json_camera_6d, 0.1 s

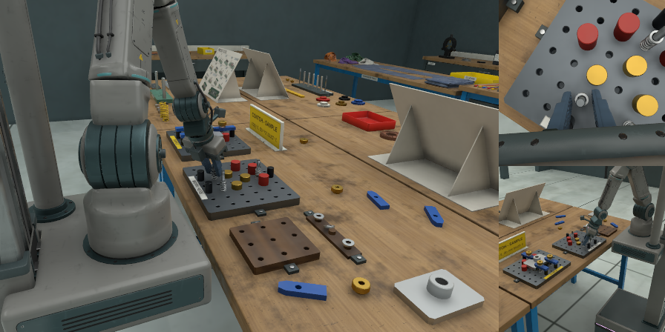R -101 12 1027, 19 70 69, 85 23 -47, 26. Base. Camera 460, 3 -92 -39
{"arm": {"position": [-0.101, 0.012, 1.027], "rotation": [0.490, -0.673, 0.555, 0.851, 0.232, -0.471], "gripper": 0.026}, "base": [0.000, 0.000, 0.000]}

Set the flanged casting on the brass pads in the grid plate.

{"arm": {"position": [-0.101, 0.008, 1.025], "rotation": [0.490, -0.672, 0.555, 0.851, 0.232, -0.471], "gripper": 0.032}, "base": [0.000, 0.000, 0.000]}
